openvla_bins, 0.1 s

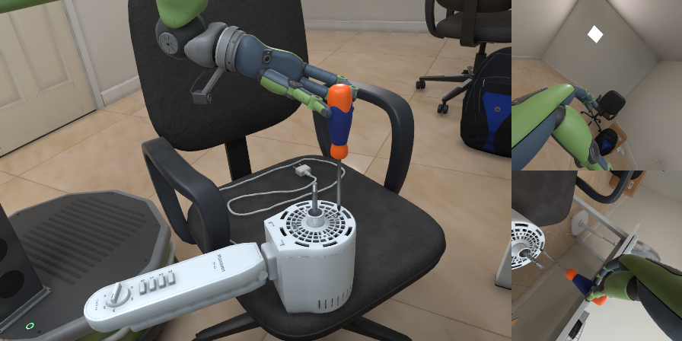R 88 -92 547, 52 53 -67, 83 -12 54, 20, tips 27 49 145, 24 87 145, 6 82 147. L -295 -662 1097, 98 21 0, -13 62 -77, 118, tips 15 27 141, 23 -110 144, 6 -110 144. Camera 987, -10 -85 -52

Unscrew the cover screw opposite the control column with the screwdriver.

129 127 130 131 151 142 12 128 128 128 128 128 128 128 128 128 128 128 128 128 128 128 255 128 128 128 128 128 128 128 128 128
